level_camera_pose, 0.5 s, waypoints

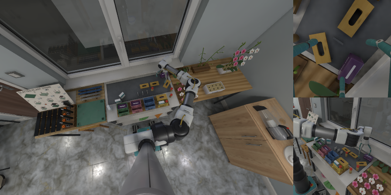R 198 1062 683, 0 100 0, -31 1 95, 136, tips 0 -76 200, 64 37 200, -64 37 199. Base. Camera 1930, 0 93 36, 100 0 0
R549766421500600500469501595136t500500500i500500500m500500500 B500500500

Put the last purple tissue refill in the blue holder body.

R561769434500600500466500594136
